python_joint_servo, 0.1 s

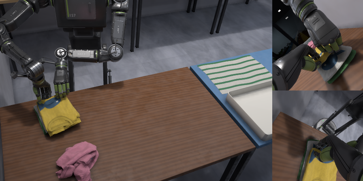R joints 72 38 -89 84 85 -86 -137, 493 -214 87, 44 4 -90, -90 -5 -44, 4, tips 16 40 123, 20 59 125, 4 59 125, -13 57 122, -28 58 110. L joints 44 -3 -87 89 -16 -93 88, 449 -122 87, 39 1 -92, -92 -3 -39, 4, tips 16 -40 123, 21 -59 126, 4 -59 124, -12 -55 122, -28 -56 109. Torso joints 454. Base. Camera 1556 114 1138, -73 11 -68, 10 99 6
right.servo_j([1.263, 0.658, -1.559, 1.470, 1.479, -1.504, -2.391])
right.gripper.move(0.004)
right.move_thumb(0.016, 0.040, 0.123)
right.move_index(0.020, 0.059, 0.125)
right.move_middle(0.004, 0.059, 0.125)
right.move_ring(-0.013, 0.057, 0.122)
right.move_little(-0.028, 0.058, 0.110)
left.servo_j([0.764, -0.052, -1.527, 1.561, -0.285, -1.622, 1.540])
left.gripper.move(0.004)
left.move_thumb(0.016, -0.040, 0.123)
left.move_index(0.021, -0.059, 0.126)
left.move_middle(0.004, -0.059, 0.124)
left.move_ring(-0.012, -0.055, 0.122)
left.move_little(-0.028, -0.056, 0.109)
torso.move(0.454)
base.move(0.000, 0.000, 0.000)

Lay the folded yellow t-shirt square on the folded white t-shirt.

right.servo_j([1.244, 0.664, -1.562, 1.463, 1.487, -1.503, -2.405])
right.gripper.move(0.000)
right.move_thumb(0.017, 0.048, 0.121)
right.move_index(0.020, 0.054, 0.123)
right.move_middle(0.004, 0.057, 0.124)
right.move_ring(-0.013, 0.055, 0.122)
right.move_little(-0.028, 0.057, 0.109)
left.servo_j([0.743, -0.065, -1.536, 1.545, -0.292, -1.622, 1.548])
left.gripper.move(0.000)
left.move_thumb(0.016, -0.049, 0.120)
left.move_index(0.020, -0.050, 0.123)
left.move_middle(0.004, -0.058, 0.124)
left.move_ring(-0.012, -0.054, 0.122)
